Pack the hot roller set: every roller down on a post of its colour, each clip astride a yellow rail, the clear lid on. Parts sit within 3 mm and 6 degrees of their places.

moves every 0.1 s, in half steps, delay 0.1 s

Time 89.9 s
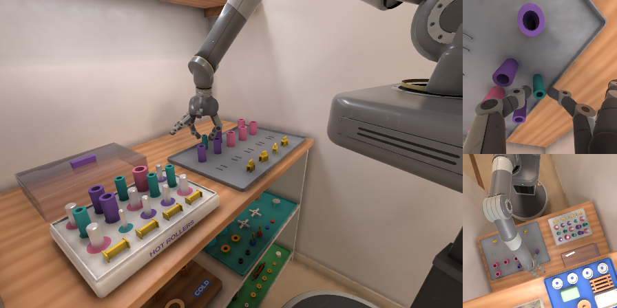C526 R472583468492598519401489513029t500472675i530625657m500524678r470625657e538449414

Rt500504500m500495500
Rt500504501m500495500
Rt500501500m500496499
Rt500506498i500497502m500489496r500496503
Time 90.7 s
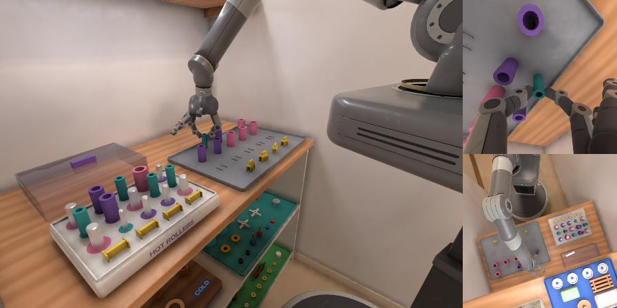C526 R472581468492598519401489513018t500476675i530618663m500518677r470618663e538448413

R499426494i500492506r500492506
R493422478i500492505r500492505
R489434456498498499500i500492505r500492505
R481456432498496499500i500493504r500493504
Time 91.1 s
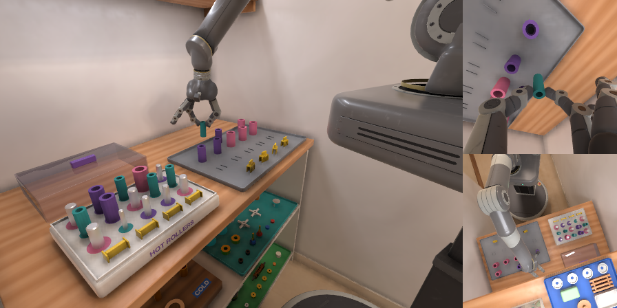C526 R471566465491598519401489512018t500476675i530608670m500518678r470608670e542439409

R477476409498496499500i500493504r500492504
R475486398499494497500
R473488394499494497500i500495502r500494503
R474488393500494500500r500495502
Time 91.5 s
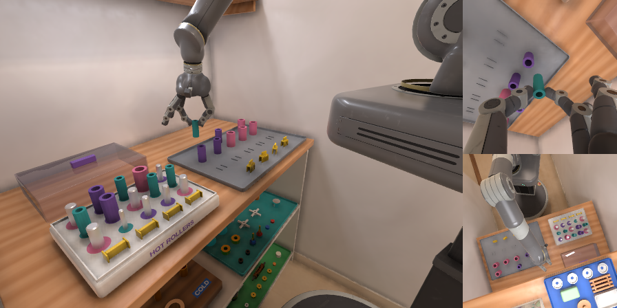C526 R466560445492598519401490508018t500476675i530600674m500518678r470599674e540430400

R474488393500494500500i500497501
R474488393498494499500i500496501r500497501
R474490393498492499500
R473490394498492499500
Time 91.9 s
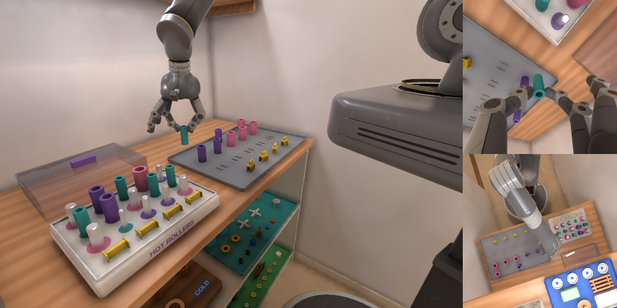C526 R461558424491598518401490505018t500476675i530596675m500518678r470595676e537424388

R474490393498494499500
R474488393498494499500
R474488393500494500500
R474490393500494500500
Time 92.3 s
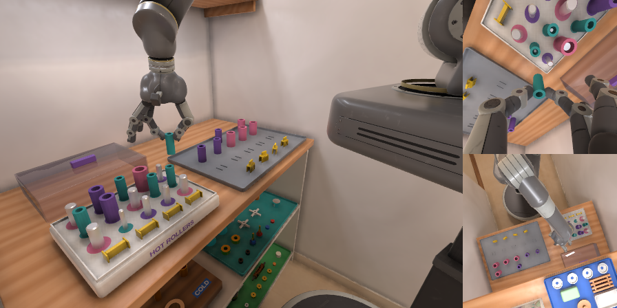C526 R455556400490598517400490499018t500477675i530594676m500518678r470595676e534421378

R471490393498492499500
R471488393498492499500
R473488394500494500500
R476488394500494500500
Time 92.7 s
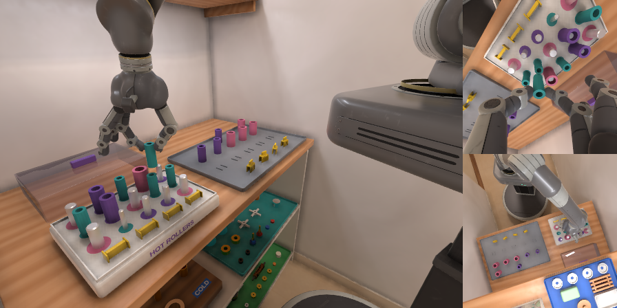C526 R449553373490598517401491494018t500477675i530594676m500518678r470594676e530420367

R476490394500494500500e479506464
R475494398500494500500
R477502409500494500500
R483516433500494500500
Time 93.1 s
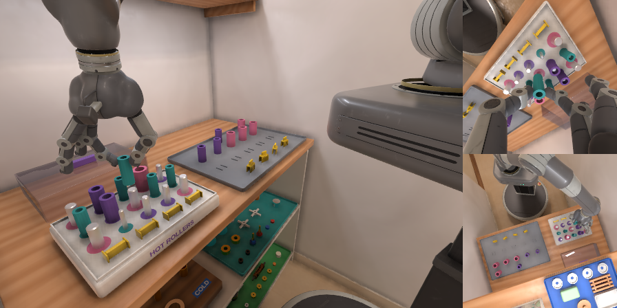C526 R443551351489598517401491489018t500477675i530594676m500518678r470594676e526421358

R490526457
R495526479
R499522494
hold
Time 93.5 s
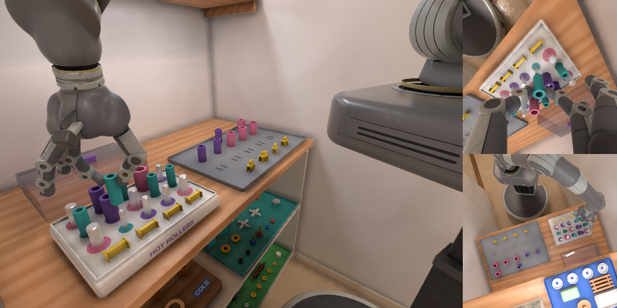C526 R441557342489598517401491487018t500477675i530594676m500518678r470594676e521424353

R502502501
hold
hold
R500500500
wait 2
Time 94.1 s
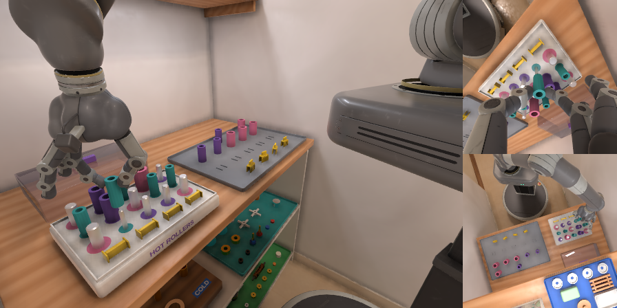C526 R441557342489598516401491487018t500477675i530594676m500518678r470594676e520425354

R500506500499500497500
R499512502501500496500
R499520502
R500526500
R502534501
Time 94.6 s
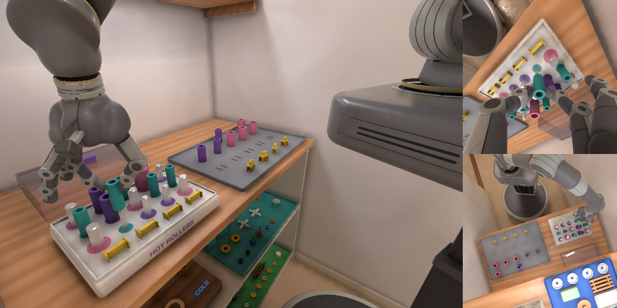C526 R441560343491598517401493487018t500477675i530594676m500518678r470594676e518427354

R502542501
R500546500
R500546500
R500532500
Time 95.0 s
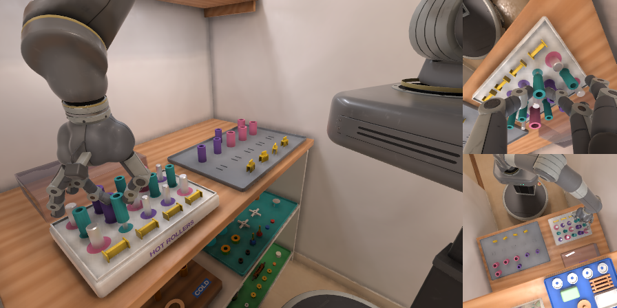C526 R441568343491598517401493487018t500477675i530594676m500518678r470594676e514432353

R500518500
R502506501t500514495m500482493
hold
R500502500498500499500
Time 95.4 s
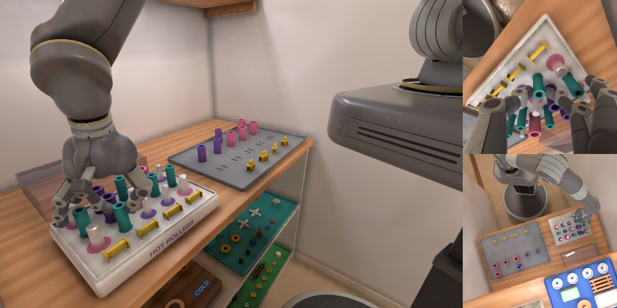C526 R441574342491598517401493487018t500477675i530594676m500518678r470594676e512434352

hold
hold
Rt500510496m500486495
R500504500t500503499m500495499
Rt500499500m500501500
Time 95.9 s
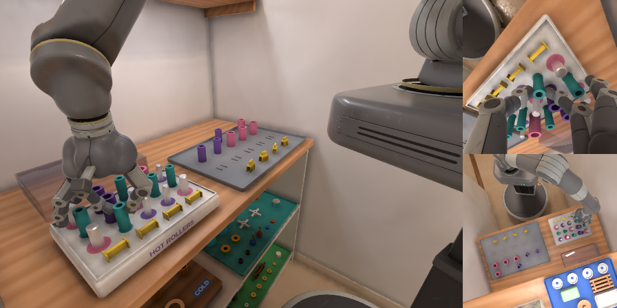C526 R441574342491598516401493487018t500477675i530594676m500518678r470594676e512434353

R502502501t500498500m500502500
R502490501t500497500m500503500
R500474500t500496500m500504500
R501452506t500488500i500513493m500514500r500514493
R506438516i500517491m500514500r500517491
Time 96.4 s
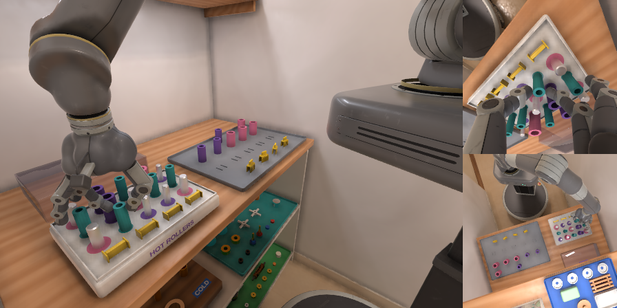C526 R441571343491598516401493487025t500473676i530594676m500522678r470594676e513433353

R513450541i500522487m500511500r500517490
R521472565501500498500r500516489
R526496586t500498500i500510493r500513490
R530510598i500508494r500510492
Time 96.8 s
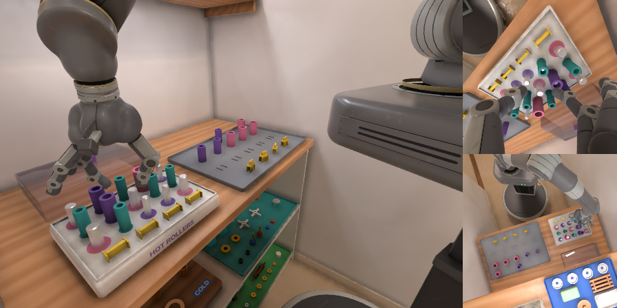C526 R444561351491598516401493487049t500463676i530616664m500535678r470614665e520426358

R536516604i500506495
R537516605499500497500
R534516606i500502498
R533516605r500501499
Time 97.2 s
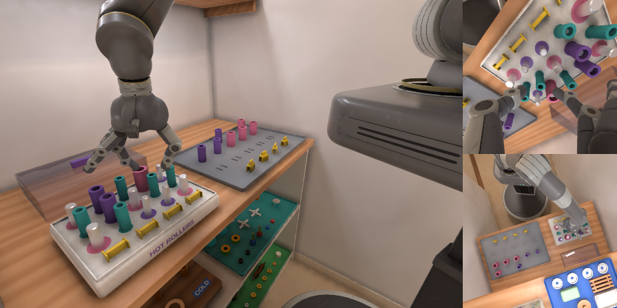C526 R451564373492598516401494487050t500462676i530623658m500536678r470624658e524424368

R534516603
R536516604501500498500
R536516604
R533516605
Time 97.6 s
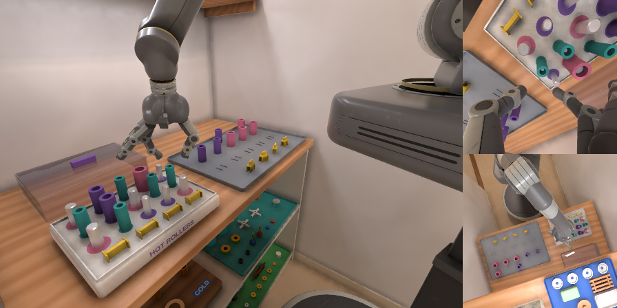C526 R458568396493598516401495487050t500462676i530624657m500536678r470624657e528426379

R534516606
R534516606501502498500
R534516603
R532516599e528524555
